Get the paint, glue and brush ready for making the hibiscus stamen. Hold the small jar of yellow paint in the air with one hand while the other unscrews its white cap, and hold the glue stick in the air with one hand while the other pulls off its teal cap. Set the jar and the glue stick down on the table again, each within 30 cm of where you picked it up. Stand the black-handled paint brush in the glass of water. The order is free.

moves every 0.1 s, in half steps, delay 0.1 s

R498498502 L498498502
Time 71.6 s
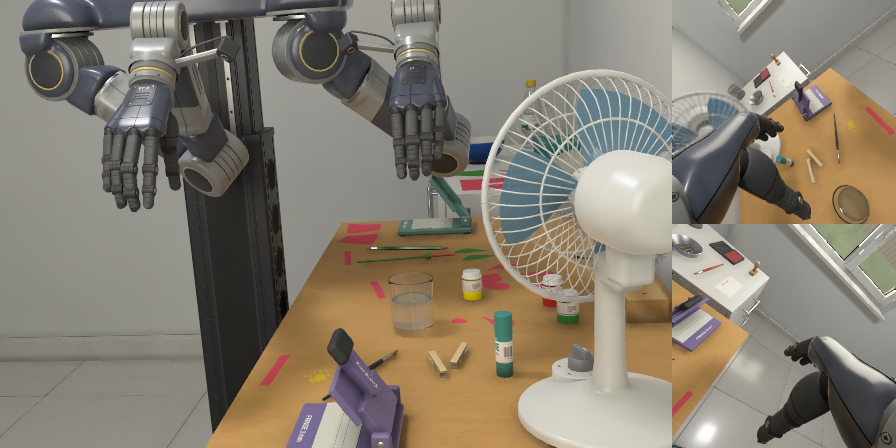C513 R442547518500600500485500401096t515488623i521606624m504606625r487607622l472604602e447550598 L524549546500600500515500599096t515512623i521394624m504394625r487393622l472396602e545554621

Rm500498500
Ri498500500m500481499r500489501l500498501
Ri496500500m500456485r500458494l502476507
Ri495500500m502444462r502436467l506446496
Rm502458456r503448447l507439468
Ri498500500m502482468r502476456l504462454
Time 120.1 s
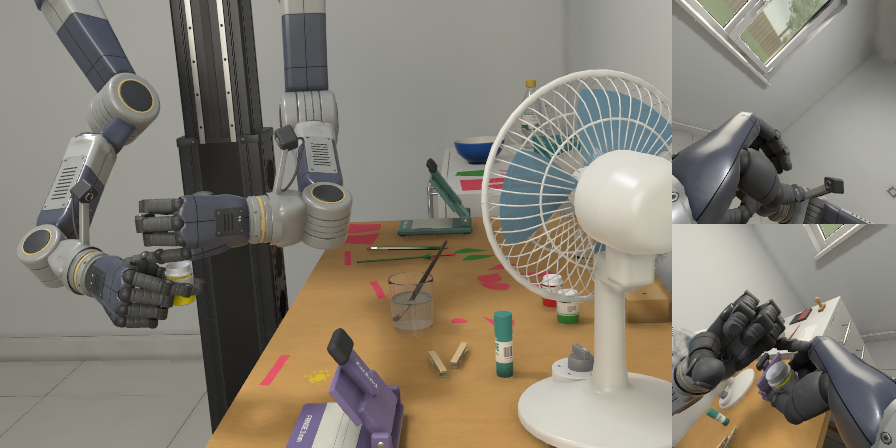C513 R452577503596526504506494400004t519530623i517551622m506546559r490543556l478542551e415526588 L436551507405499533532513594017t515496625i520465607m506462606r491468592l457433612e489535588

Ll505509500
hold
Ll503508499
Ll500503499
hold
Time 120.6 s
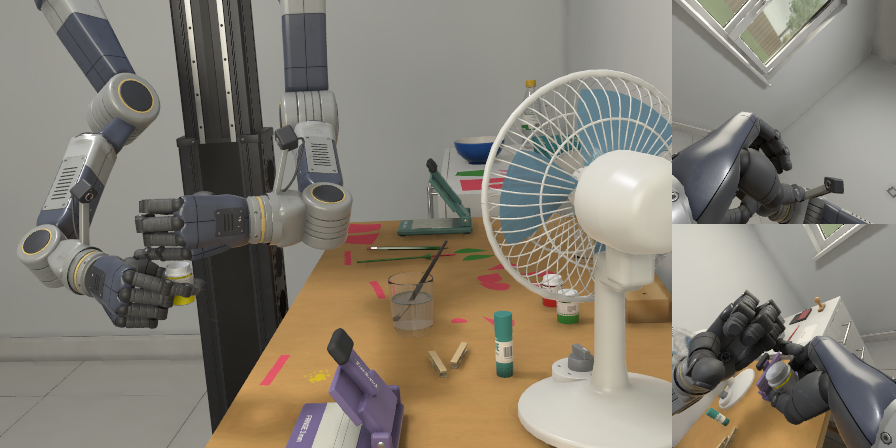C513 R452577503596526504506494400004t519530623i517551622m506546559r490543556l478542551e415526588 L436551507405499533532513594017t515496625i520465607m506462606r491468592l464444612e489535588

Ll497499500
Ll496498500
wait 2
L497502506500508498500
L494504511500514498500
L494504513500518500500
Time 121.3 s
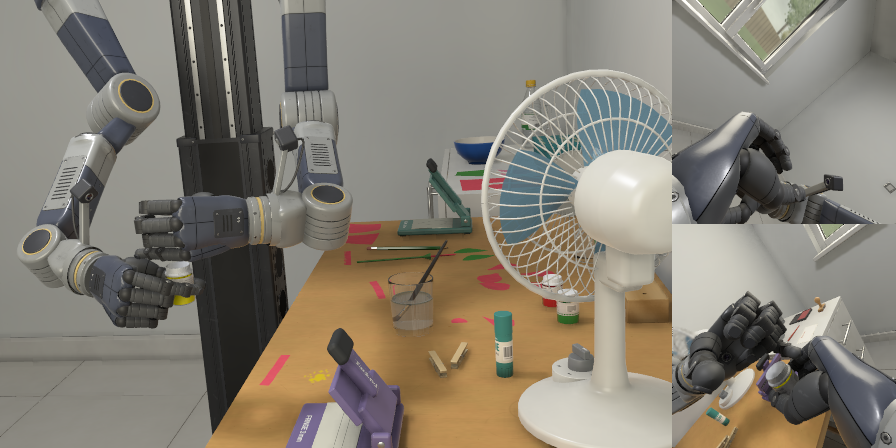C513 R452577503596526504506494400004t519530623i517551622m506546559r490543556l478542551e415526588 L436552507407500536536512593017t515496625i520465607m506462606r491468592l465445612e489535587

L493506515500518500500
L494504511500516498500
L494502511500512498500
hold
L499500506500502500500
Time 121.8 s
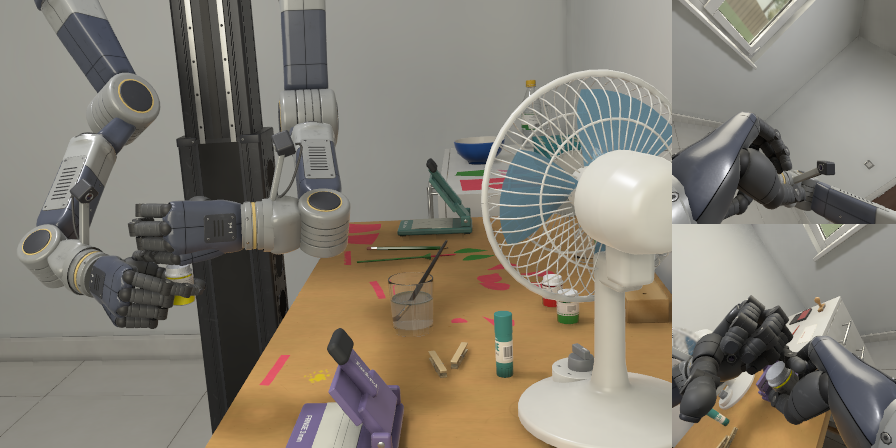C513 R452577502596526504506494400004t519530623i517551622m506546559r490543556l478542551e415526588 L435553510412500548548512587017t515496625i520465607m506462606r491468592l465445612e489534581

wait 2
Li500499501
Lt515492501i501491507m499496505r500499501
Lt543469494i504449517m498470520r498490514l494495500
Lt555443478i506416505m498424520r495449531l490478499
Lt539426460i505410483m499403499r489413521l491452489
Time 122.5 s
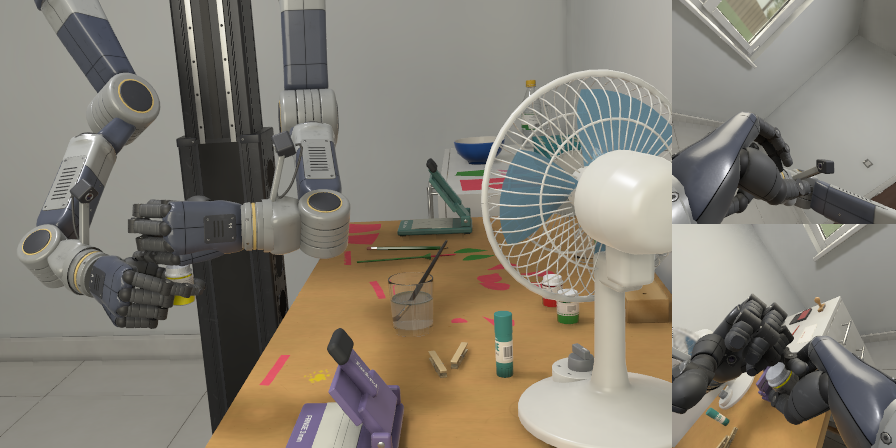C513 R452577503596526504506494400004t519530623i517551622m506546559r490543556l478542551e415526588 L435553511413500549548512587019t532487625i521450617m505455614r491466596l464444612e489534581

Lt500426452i502444478m499418477r492408496l497439474
Lt484453469r499439480l499450473
Lt482478486i500493494m500489491r502475484l498473481
Lt493495498i500505503m500504503r502490490l500494495
Lt501501501i499527511m500522513r502505502
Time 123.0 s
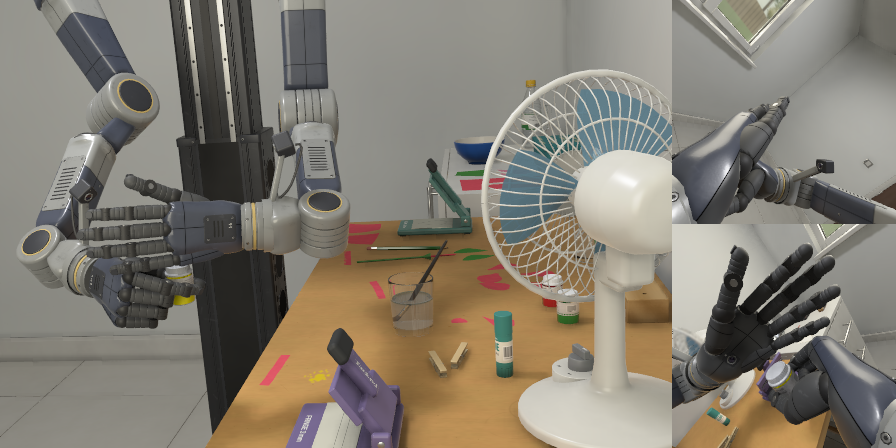C513 R452577503597526504506494400004t519530623i517551622m506546559r490543556l478542551e415526588 L435553511413500549548512587027t560398575i526362602m504350606r482362605l458381590e489534581

Lt505505504i498548508m501544512r503530511l504517510
Lt504505504i498546499m501553502r504551508l508536508
Lt503504502i498531492m500541493r503549498l509544500
Lt503503501r501529493
Lt502502501m500507496l502513494
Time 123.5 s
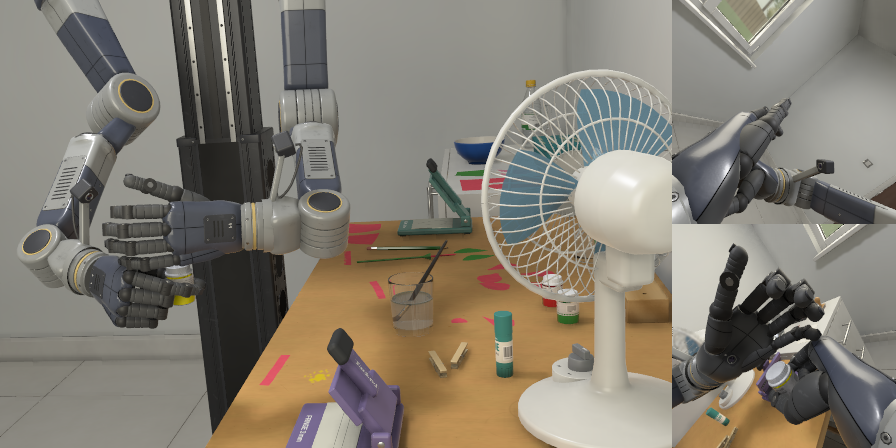C513 R452577503596526504506494400004t519530623i517551622m506546559r490543556l478542551e415526588 L435553511413500549548512587000t562402578i523415608m505409615r486409612l466416599e489534581

Li500501499r500505498l500505497
Li500511494m500513493r501514492l501512492
Li500513493m500515492r501515491l501513492
Li500512492m500514492r501513492l501510493
Li500510491m500512490r501511491l501508492
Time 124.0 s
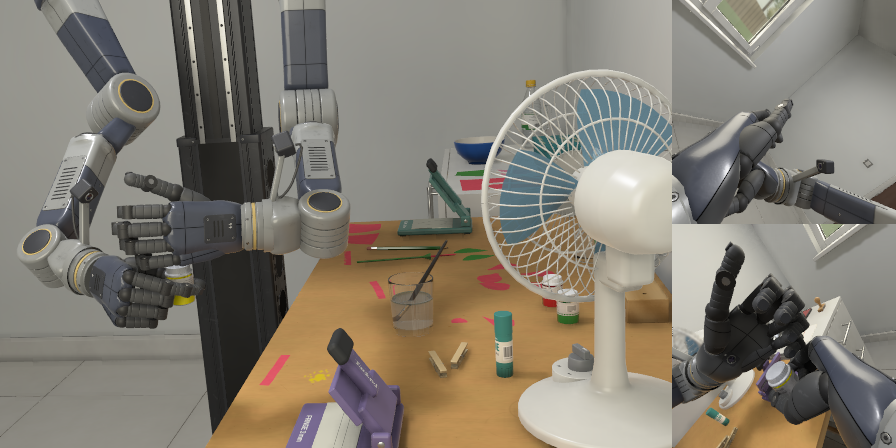C513 R452577503596526504506494400004t519530623i517551622m506546559r490543556l478542551e415526588 L435553511413500549548512587000t564404579i523429600m505426606r487431601l469439587e489534581

Li500502498m500502498r500502498l501502498
Lt499500500i500502498m500503498r500502498l501502498
Lt498499500i500503497m500503497r500503497l500502498
Lt496499500i500504497m500504496r500504497l500502498
Lt495498500i499504496m500504496r500504496l500502498
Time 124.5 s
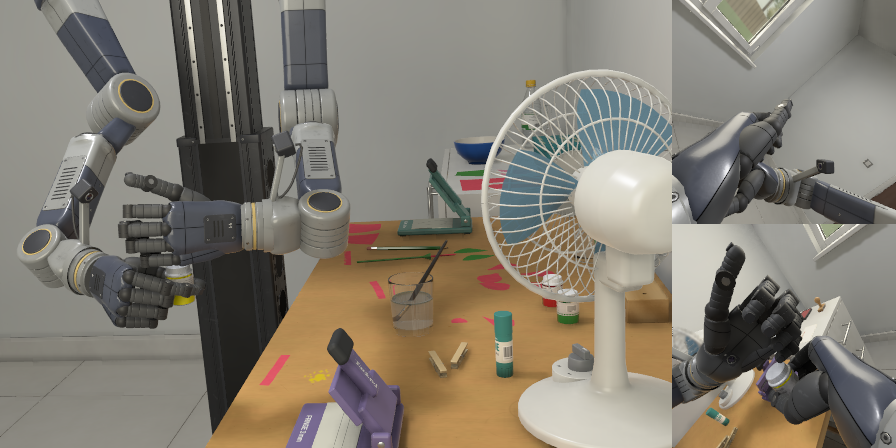C513 R452577503596526504506494400004t519530623i517551622m506546559r490543556l478542551e415526588 L435553511413500549548512587000t563403579i523437593m505435599r488439594l470445581e489534581

Li499503496m500504496r500503497l500502498
Lt496498499i500502497m500503497
Lt505502501i500500501m500499500r500500499l500501498
Lt506503501i500499502m500498501
Li500499501
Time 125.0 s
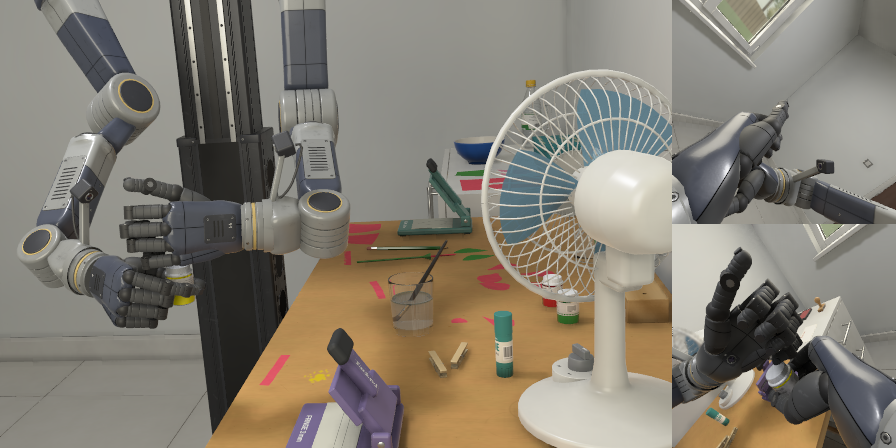C513 R452577503596526504506494400004t519530623i517551622m506546559r490543556l478542551e415526588 L435553511413500549548512587000t558401579i522441589m505440593r488444589l470448578e489534581

hold
L498502502i500498502m500498503r500498503l500498502
L493514503i500498503
L489526506
L491530505
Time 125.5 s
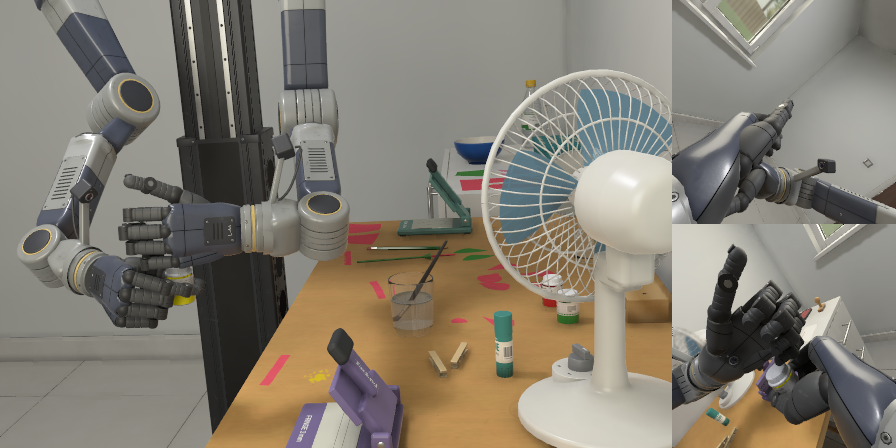C513 R452577503596526504506494400004t519530623i517551622m506546559r490543556l478542551e415526588 L434555511413500549548512587000t564404580i522439592m505437597r488442592l470447579e489534580

L496528501l500500501
Rt501532486i506474484 L498522502l499500501
Rt501536484i506471481
Rt502540480i507468477
hold
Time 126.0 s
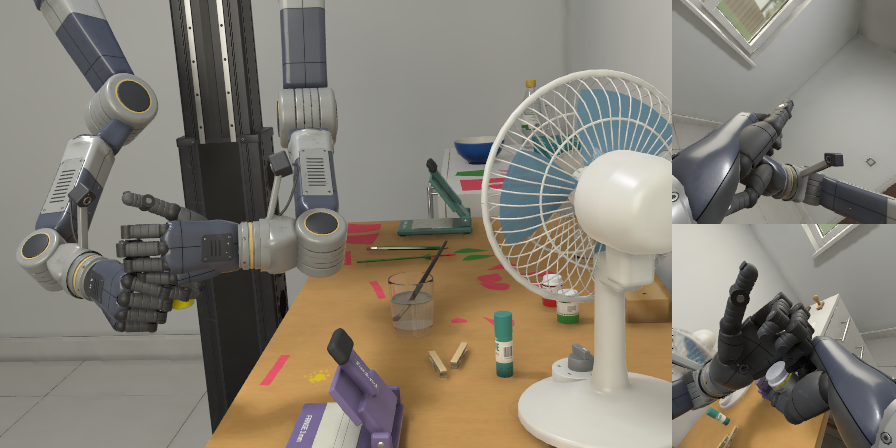C513 R451578503597525504506495400003t519530623i517550622m506546559r490543556l478542551e415526588 L433559511412501548548514587000t564404580i522438593m505437597r488441592l473447580e488533578

R502488500495498503500 L499508506504502501500l496499500
R504488503495492503500i507469478 L502504514503510505500
R503486507493486503500 L506502523501516506500
R503484507493484503500 L506504527501520506500l496499500
R503484505495484503500 L503508529501520506500l496500500
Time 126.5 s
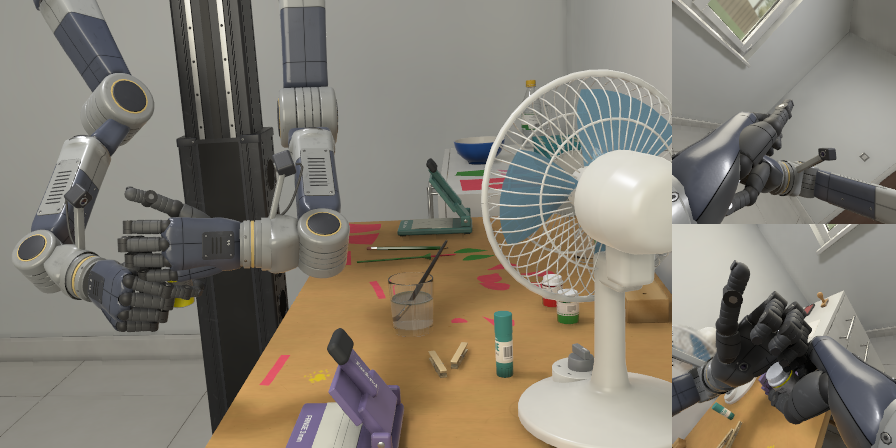C513 R452578504597524510511495401003t519530623i518550622m506546559r490543556l478542551e413526586 L435559512415501553552517584000t564404580i522438593m505437597r488441592l472446580e489533576

R504484503495488503500 L498512522504514503500l496501500
R504486499 L493518515508508501500l496502500
L494520509
L495518505l496500500
R504484499493498505500
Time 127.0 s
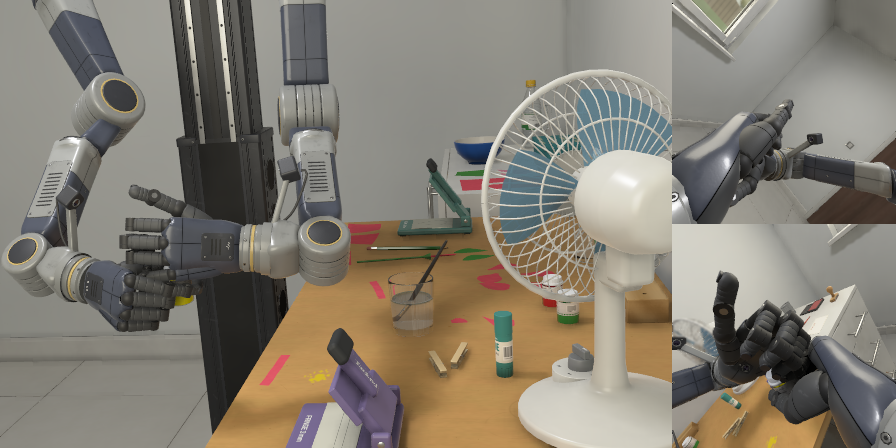C513 R451578505596523517518496402003t520530622i517550622m506546559r490543556l478542551e411525582 L435559516420501560559521578000t564404580i522438593m505437597r488441592l471447580e489532573

hold
hold
R506484501
L499512504l496499500
R506484501489500506500 L499500504516502503500
R504484499487502506500 L498488502518498503500
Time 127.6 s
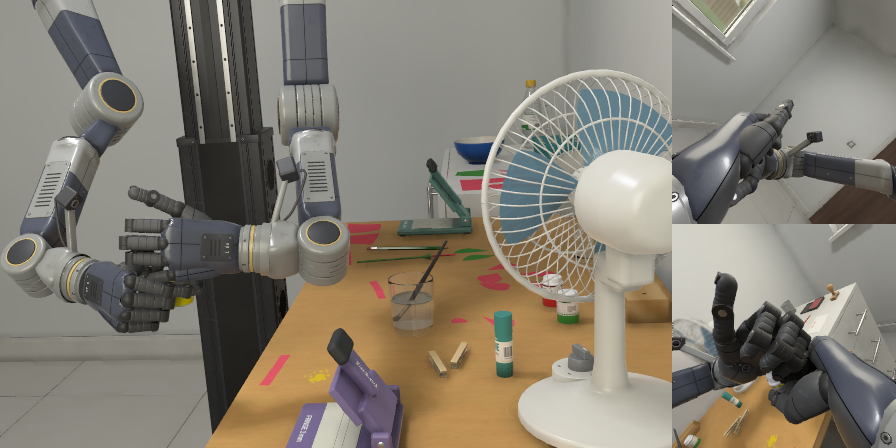C513 R451578505596523518519497402003t520530622i517550622m506546559r490543556l478542551e411525582 L435560516420502560559522578000t564404580i522438593m505437597r488441592l471447579e489532573

R504486499489514506500 L492492497518486503500
R502490500493526505500 L489502490514476500500l496499500
R502490500493530503500 L490506488512468500500
R502490500493532503500 L492506485511464498500
R500488500495534503500e535500559 L497508479509464497500
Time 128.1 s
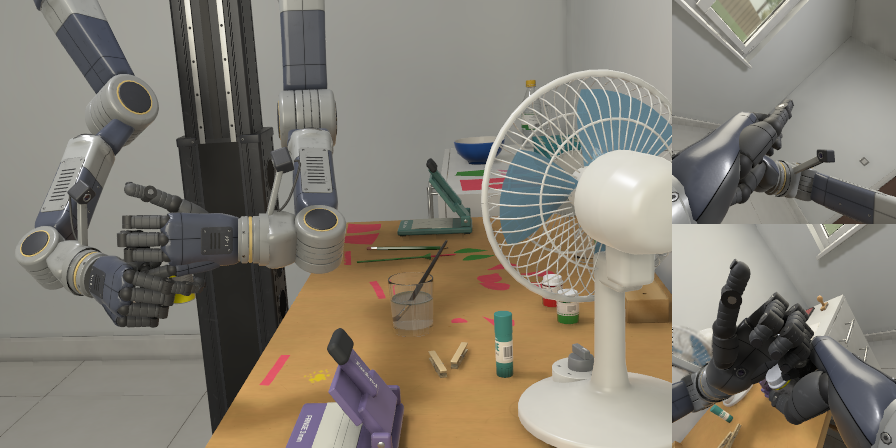C513 R452577504597525504506493400003t518529623i518549621m506546559r490543556l478542551e415526590 L433557514412498547546515588000t564404580i522438593m505437597r488441592l472449578e488535583

R498488500495536503500i506471480 L500508476508462499500l492496502
R496490499493538503500 L505510472506460499500l491495503
R496490501493540503500 L509510471504458501500l489493504
R494488501493544503500 L511510469500456502500l488491504
R493486503493546503500 L516510466498456500500l487489505
